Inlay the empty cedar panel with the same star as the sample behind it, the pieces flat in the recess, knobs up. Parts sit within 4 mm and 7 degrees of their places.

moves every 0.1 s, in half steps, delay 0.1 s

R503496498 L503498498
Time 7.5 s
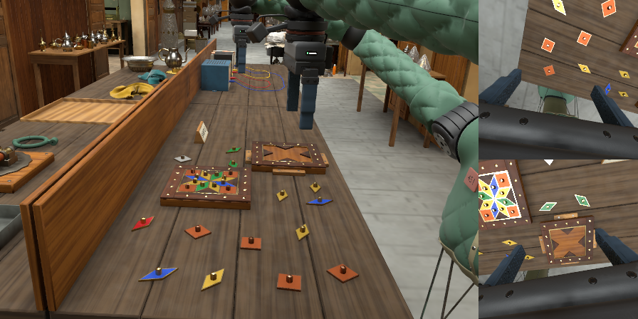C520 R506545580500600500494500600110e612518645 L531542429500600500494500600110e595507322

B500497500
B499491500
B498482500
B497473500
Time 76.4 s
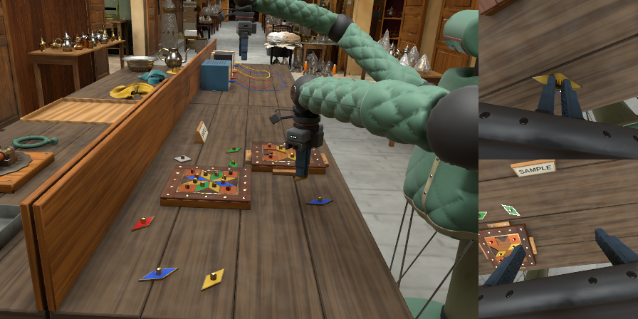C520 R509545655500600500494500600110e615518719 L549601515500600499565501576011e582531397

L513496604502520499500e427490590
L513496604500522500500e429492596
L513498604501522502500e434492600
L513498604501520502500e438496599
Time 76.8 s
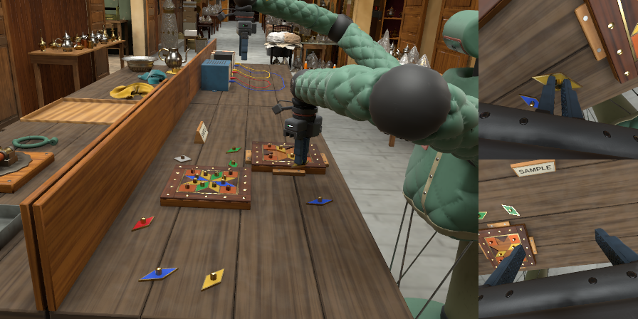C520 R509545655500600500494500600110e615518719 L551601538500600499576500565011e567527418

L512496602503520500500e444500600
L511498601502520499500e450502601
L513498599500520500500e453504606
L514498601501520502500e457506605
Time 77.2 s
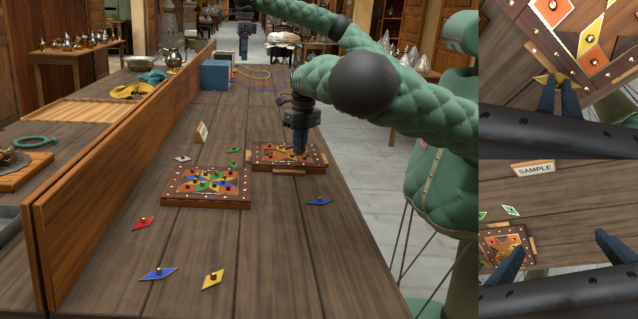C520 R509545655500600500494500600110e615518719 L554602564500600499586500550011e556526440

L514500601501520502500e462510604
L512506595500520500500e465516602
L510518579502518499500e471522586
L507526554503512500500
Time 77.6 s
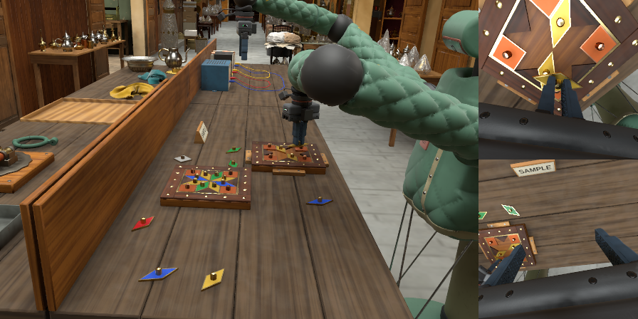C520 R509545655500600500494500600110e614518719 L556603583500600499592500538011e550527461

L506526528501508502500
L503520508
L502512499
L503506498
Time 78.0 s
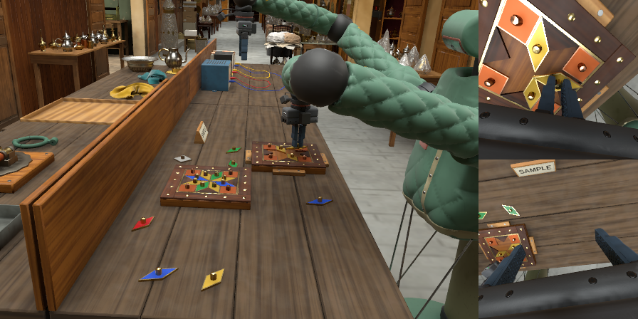C520 R509545655500600500494500600110e614517719 L556609589500600500594500534011e548530466

hold
L502498499
hold
hold
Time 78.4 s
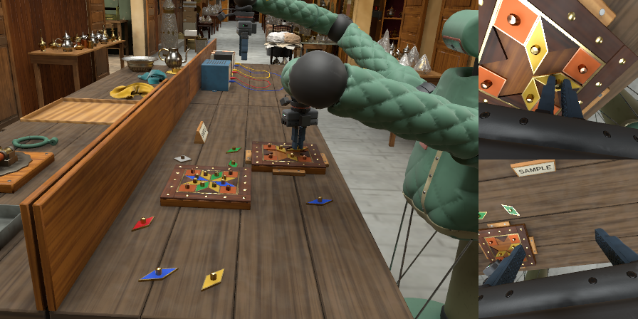C520 R509545655500600500494500600110e615518719 L556610589500600500594500534011e548530466

hold
hold
L503496498
hold
L502496496
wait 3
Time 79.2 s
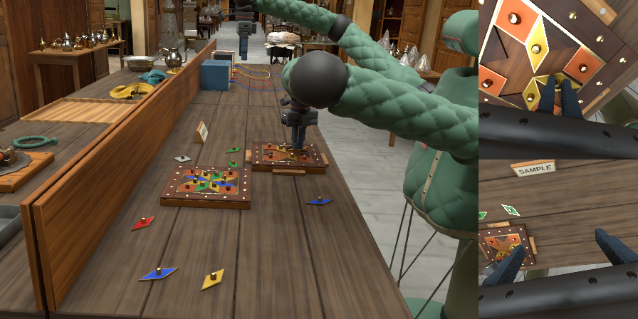C520 R509545655500600500494500600110e614518719 L557610589500600500594500534011e548530465

L502500499
L502504499
L503508498
L503510498
L506506498
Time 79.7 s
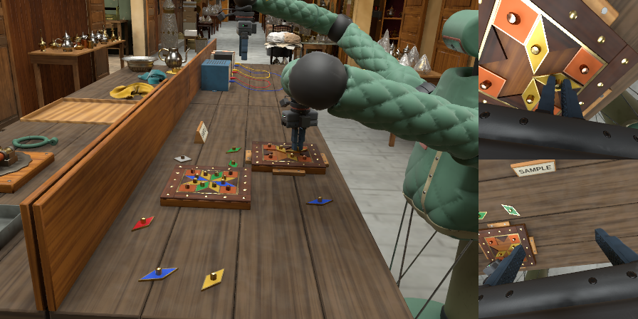C520 R509545655500600500494500600110e614518719 L557611589500600500594500534011e547531465

L508500501500498500511
hold
hold
L503496498
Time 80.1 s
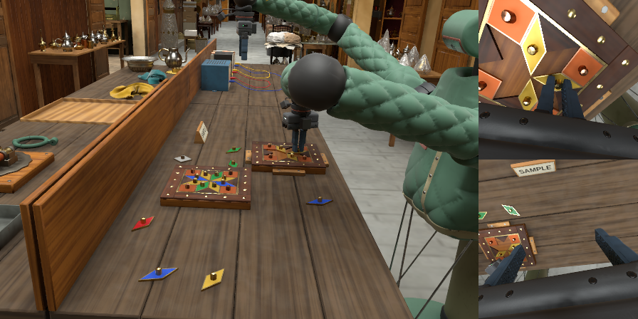C520 R509545655500600500494500600110e614518719 L557612589500600500594500535022e547531466

hold
hold
hold
L503484498
L501470494
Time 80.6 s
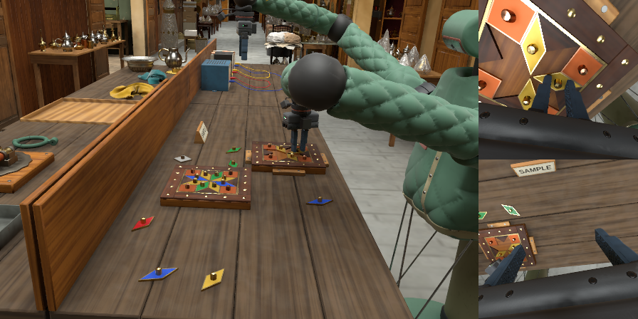C520 R509545655500600500494500600110e614518719 L557611589500600499594500535022e547531466

L494456475500494500500e510484476
L485450452500486500500e518478453
L476460426501476502500e522486428
L469476409500468500500e524496414
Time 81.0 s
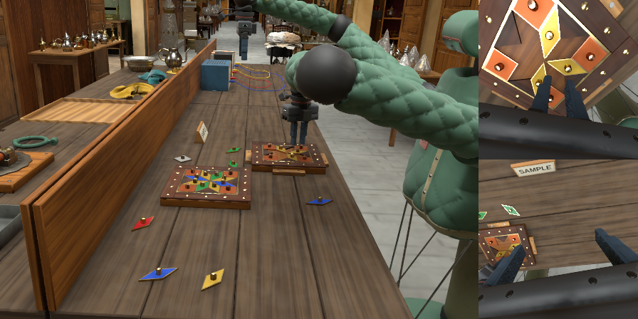C520 R509545655500600500494500600110e614518719 L554602579500600500590501544022e552526455

L467490403500464500500e525504412
L466498401500462500500e528506413
L466498401500462500500e531508413
L467496403500462500500e533508417
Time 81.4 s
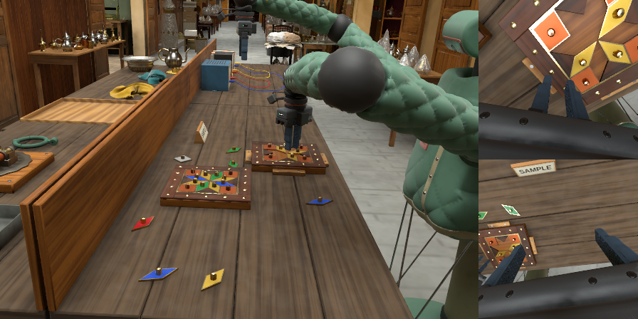C520 R509545655500600500494500600110e615518719 L546601558500600500574500567022e559525434

L466498401500462500500e537510419
L466496401500464500500e538512423
L467498403500464500500e539514427
L467498403498462501500e540512432
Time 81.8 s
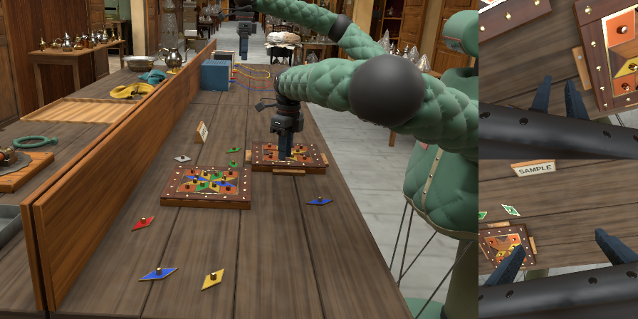C520 R509545655500600500494500600110e615518719 L538602534500600501549499587022e569527415

L467498403497462500500e541514433
L466496401500464500500e543516437
L464498400500464500500e544516438
L466496399500462500500e545516443
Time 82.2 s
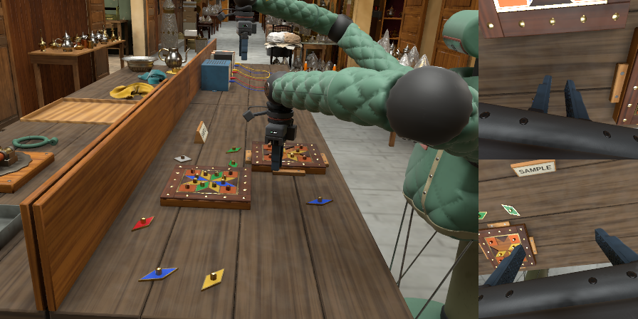C520 R509545655500600500494500600110e615518719 L531601515500600501526499597022e580529400

L467498403498462501500e539518452
L467498403498464501500e539518455
L466496401500464500500e540518456
L467496403500462500500e538518460
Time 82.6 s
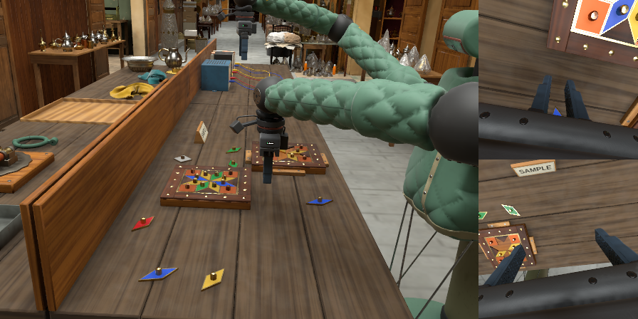C520 R509545655500600500494500600110e615518719 L523601494500600500498500600022e591532388

L468498405500464500500e534518465
L467498403498464501500e532516469
L466498401498462501500e530518471
L466498401500462500500e527516476
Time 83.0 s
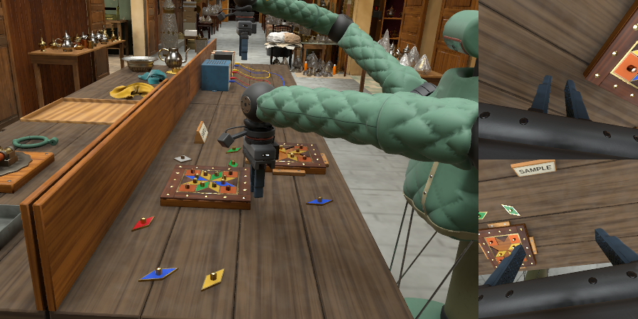C520 R509545655500600500494500600110e615518719 L515601473500600500469500595022e601536379

L467498403500464500500e524518478
L467498400498464501500e523514481
L466498401498462501500e518512484
L466496401500462500500e515512487
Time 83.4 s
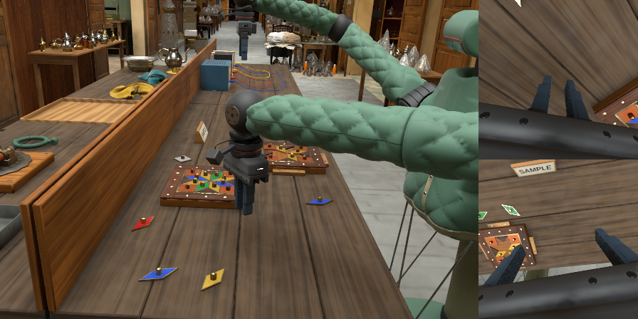C520 R509545655500600500494500600110e615518719 L507601451500600500444500583022e608539374

L468496405500464500500e510512490
L466498401498462501500e509514491
L466504406498464501500e502512496
L469514406500464500500e498516497
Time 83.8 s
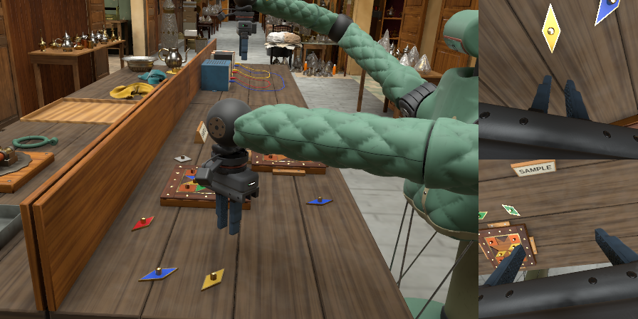C520 R509545655500600500494500600110e615518719 L500602430500600500423500564022e612541371

L477528428498472501500e494514499
L485540452498480501500
L492534479498490501500
L498524494
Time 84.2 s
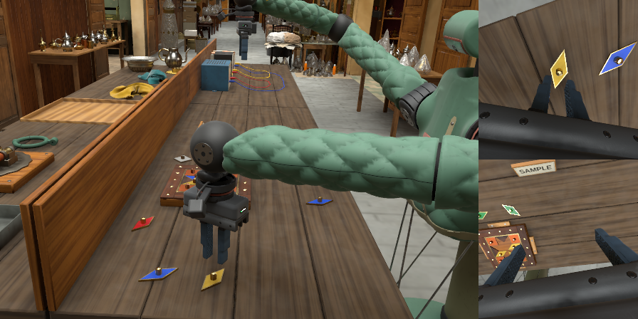C520 R509544654500600500494500600110e615518719 L495610418500600500414500550022e612544370

L503510500
hold
hold
L501496502
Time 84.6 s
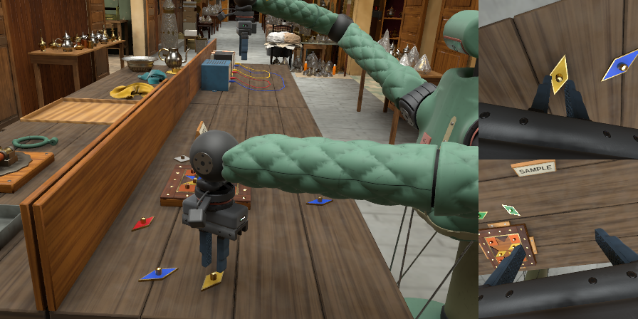C520 R509544654500600500494500600110e615518719 L496611418500600500414500551022e613545369

hold
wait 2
L501498502
hold
L501496502
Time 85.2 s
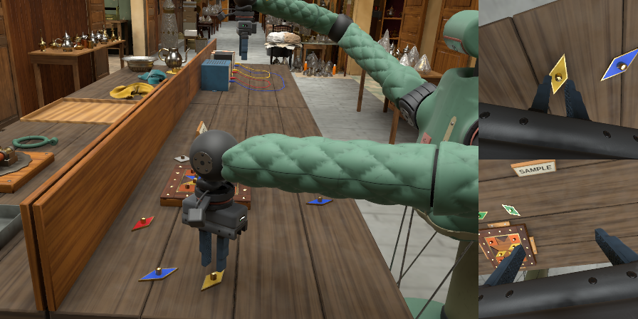C520 R509544654500600500494500600110e615518719 L495611419500600500414500551022e612545370

hold
hold
L503516500
L503532500
L502530499
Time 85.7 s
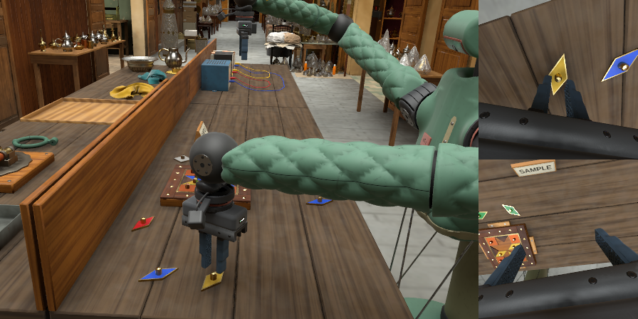C520 R509544655500600500494500600110e615518719 L495615419500600500414500551022e612546369

L500516500
L503506500
hold
hold
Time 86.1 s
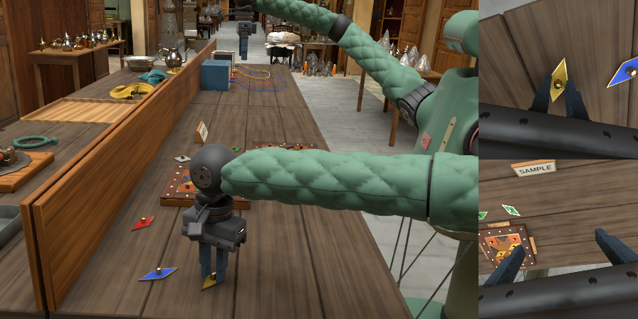C520 R509544654500600500494500600110e615518719 L495618419500600500414500551022e612547369

L500496500500500500478
hold
L503498500
hold
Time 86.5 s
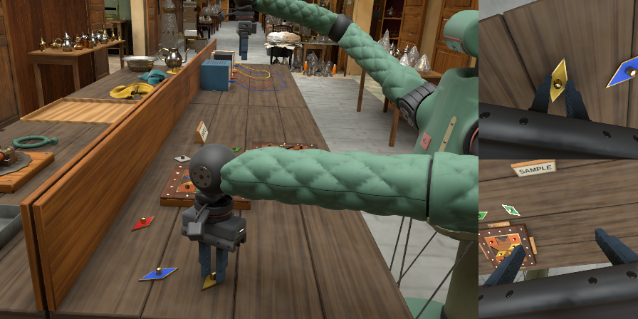C520 R509545654500600500494500600110e615518719 L495618419500600500414500551012e611547369

hold
hold
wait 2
L503482500
L502464503
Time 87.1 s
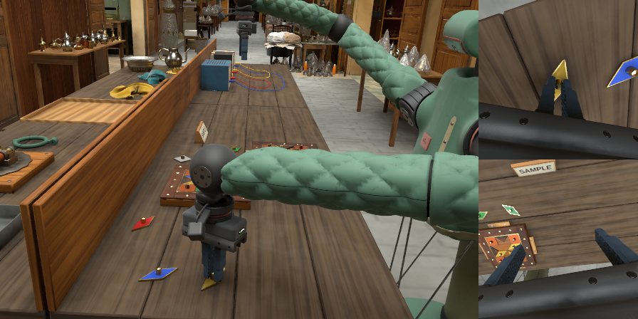C520 R509545654500600500494500600110e615518719 L495617419500600500414500551011e612547369

L506442518500504500500e487478512
L511426536500508500500e486470515
L519434568500510500500e481470518
L525458593500512500500e474476522
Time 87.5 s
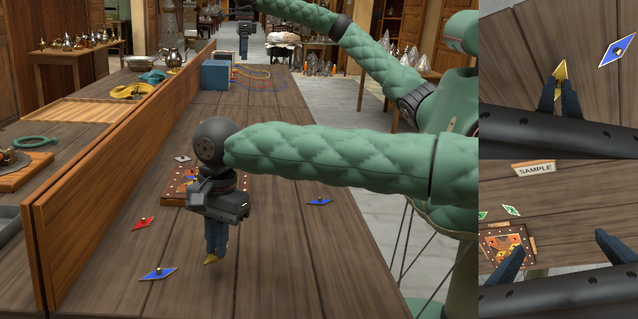C520 R510544654500600500494500600110e615518719 L498604427500600500416500555011e611542371

L528478603500512500500e466482525
L529490605502512499500e463486527
L530498607502512499500e460486529
L530498607500512500500e456486532
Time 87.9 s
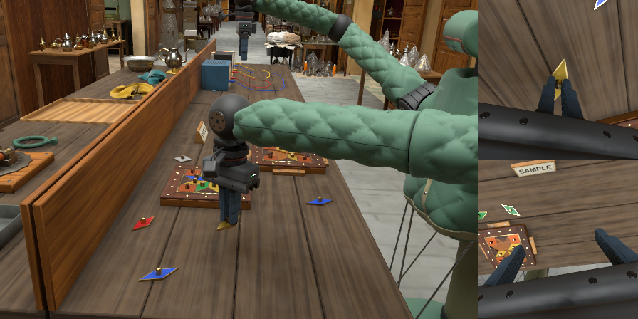C520 R509545655500600500494500600110e615518719 L503601450500600500422500562011e606537375

L530496607500512500500e453488534
L532498605502512499500e451484541
L530498607502514499500e450482544
L528496603501514502500e448486545
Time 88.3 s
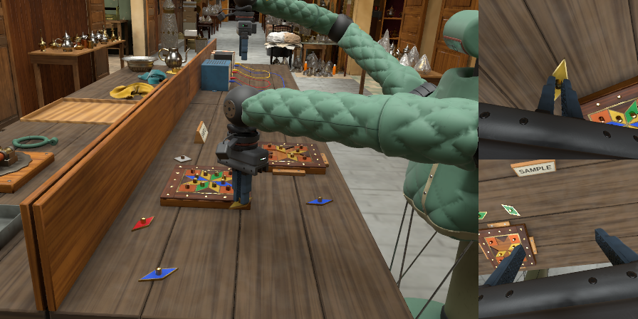C520 R509545655500600500494500600110e615518719 L510602473500600499428501570011e597533383

L530496607501512502500e445486550
L531496604502512499500e445482554
L532498605502512499500e443484558
L531498604500512500500e443488561
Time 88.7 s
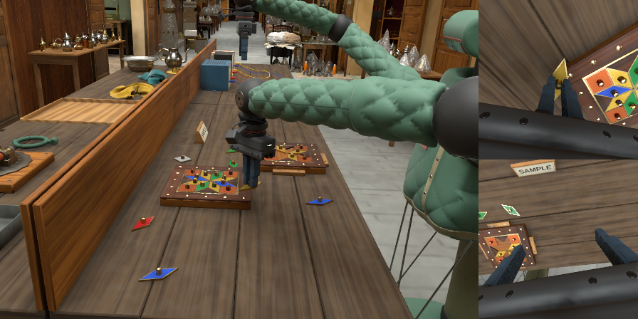C520 R509545655500600500494500600110e615518719 L516601497500600500435500576011e587528394

L530498607500514500500e441490565
L530496607503514500500e443488571
L530496607503512500500e444488575
L531498604500512500500e445490577
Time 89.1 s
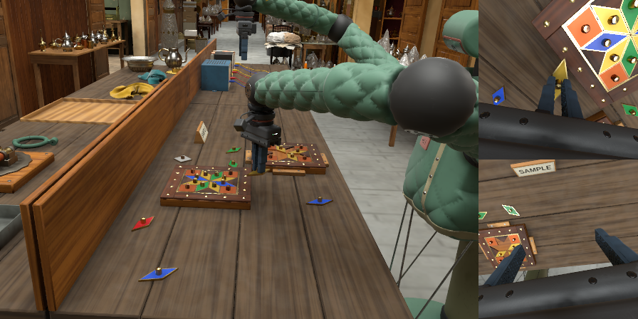C520 R509545655500600500494500600110e615518719 L522601521500600500443500582011e576524408

L531498604500512500500e444494583
L529496605500512500500e446494586
L529496602503512500500e452494587
L531496604503514500500e454496590
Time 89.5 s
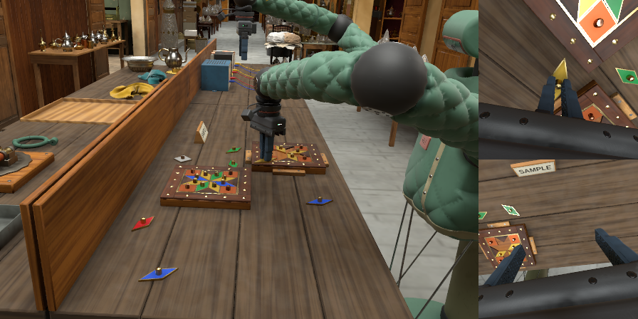C520 R509545655500600500494500600110e615518719 L528602544500600500451500587011e565521426

L529496602500512500500e455498594
L529498602500512500500e457502598
L531500604501512502500e460506598
L529504598501512502500e465508595
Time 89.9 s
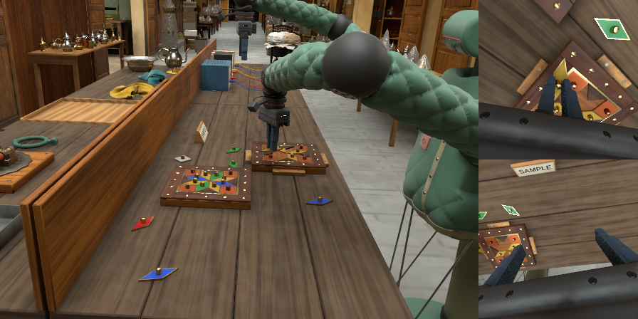C520 R509545655500600500494500600110e615518719 L534602568500600499459501591011e557519446

L525516583502510499500e469514584
L519526563502508499500
L511526532
L505522511501502502500
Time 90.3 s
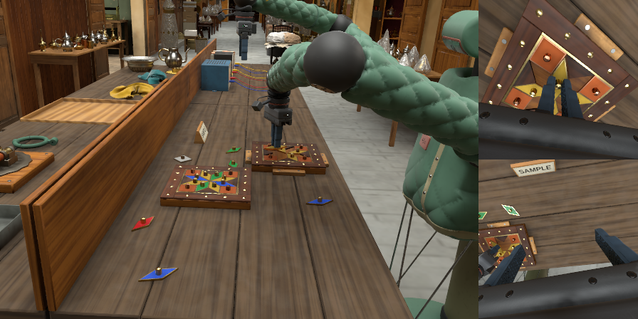C520 R509545655500600500494500600110e614518719 L538608582500600500465500594011e552521460

L503512498
L502506496
hold
hold
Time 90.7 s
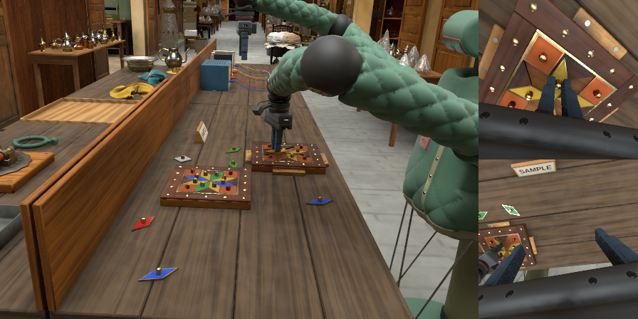C520 R509544655500600500494500600110e615518719 L538609582500600500465500594011e552523460

hold
L502496499
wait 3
L502496496
hold
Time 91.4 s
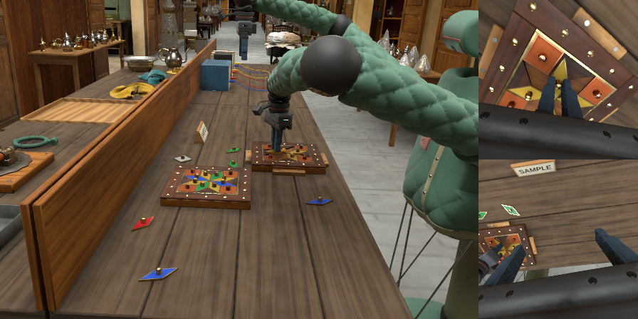C520 R509545655500600500494500600110e614518719 L538609582500600500465500594011e552522460

hold
L503498498
hold
L502500499
L502502499
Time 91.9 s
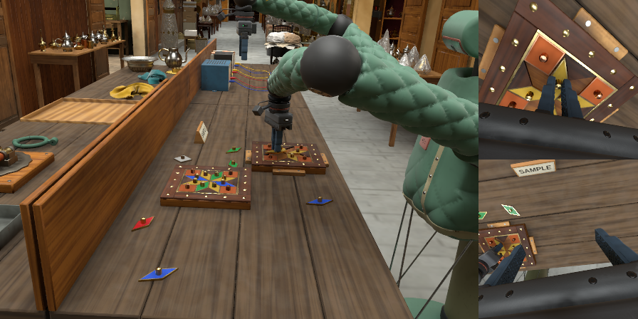C520 R509545655500600500494500600110e614518719 L538610582500600500465500594011e552523460

L503506500
L504510499
L500508497
L496502495
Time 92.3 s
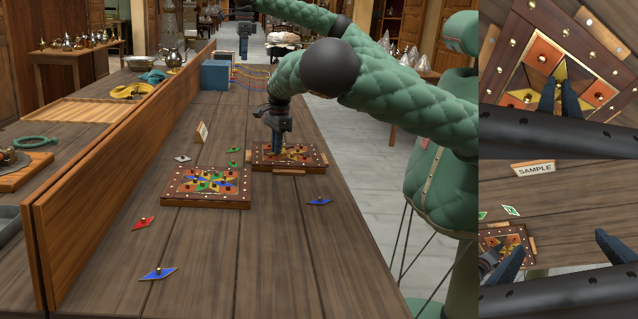C520 R509545655500600500494500600110e614518719 L538612582500600500465500594011e551524460

L495498496500500500511
hold
hold
hold
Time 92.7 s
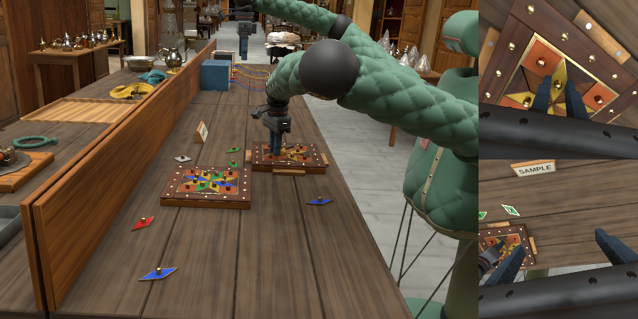C520 R509545655500600500494500600110e614518719 L537612582500600500465500594022e551524460

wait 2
L503482498
L498466497
L479454491500502500500e503492498
L453450482500504500500e503496490
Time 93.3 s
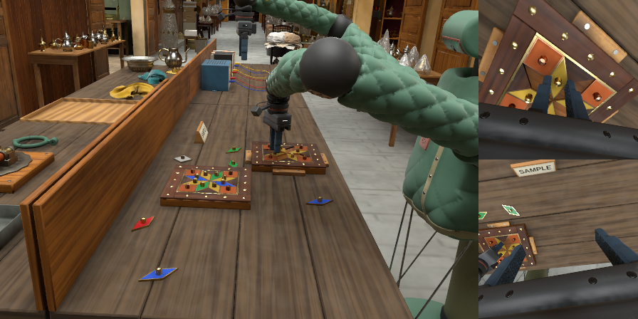C520 R509545655500600500494500600110e614518719 L536608581500600500465500594022e552522459

L426462472500508500500e498512487
L407482466500512500500e492528489
L397498463500512500500e487538492
L405510465500512500500e485540496
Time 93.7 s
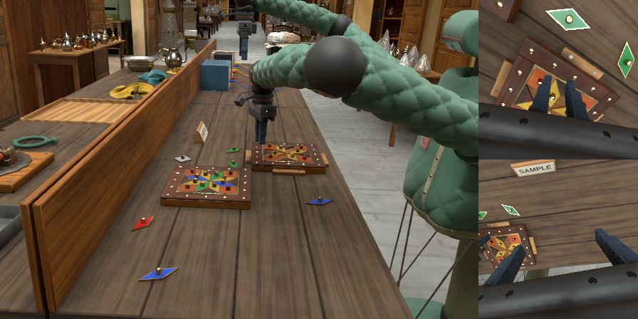C520 R509545655500600500494500600110e614518719 L518602575500600500472500596022e552525455

L427526471501510502500e484540502
L452540481501508502500
L476536490
L495526496
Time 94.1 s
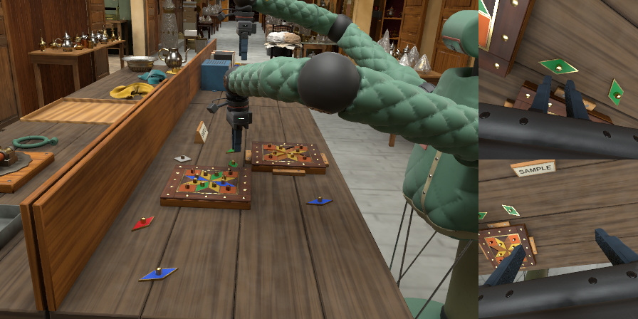C520 R509545655500600500494500600110e615518719 L503609570501600500478500598022e550532454

L502510499
hold
hold
hold
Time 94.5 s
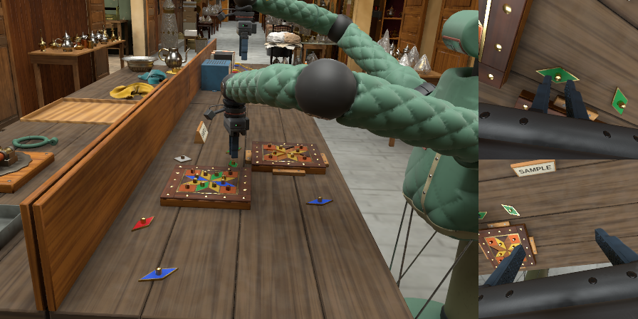C520 R509545655500600500494500600110e615518719 L503611570500600500478500598022e549533454

L502516499
L503532498
L503530498
L502518499
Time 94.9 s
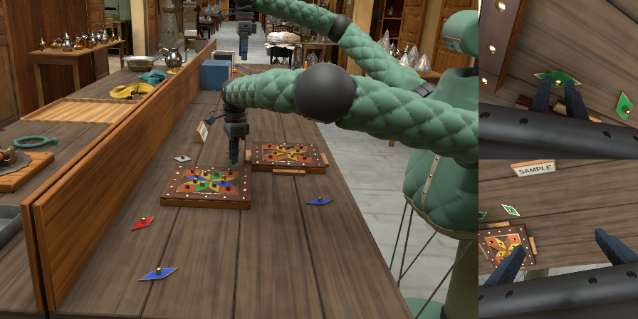C520 R509545655500600500494500600110e615518719 L503617570500600500478500598022e548535454

hold
hold
L503496498498500501478
hold
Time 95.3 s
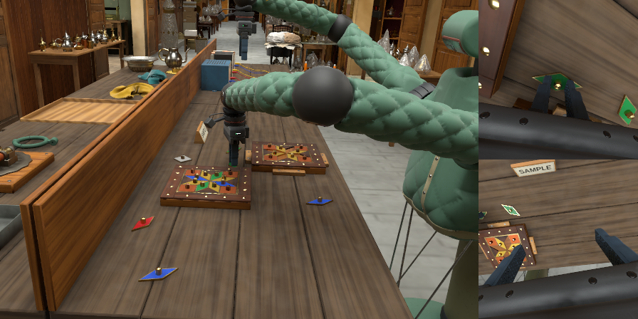C520 R509545655500600500494500600110e615518719 L503618570500600500478500598022e548536454

hold
hold
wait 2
L502486499
L503472498500502500500
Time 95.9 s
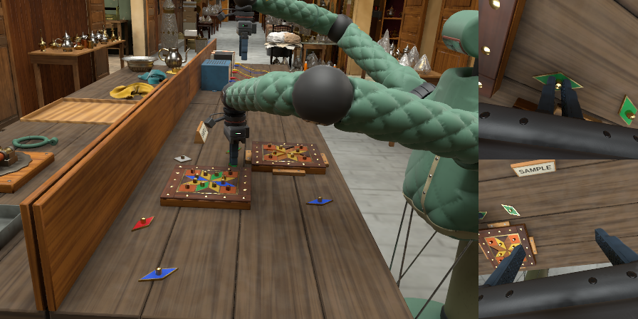C520 R509545655500600500494500600110e615518719 L503618570500600500478500598011e548535454

L512450499500508500500e504484505
L524436502502516499500e507478503
L541438505500524500500
L557450508500530500500
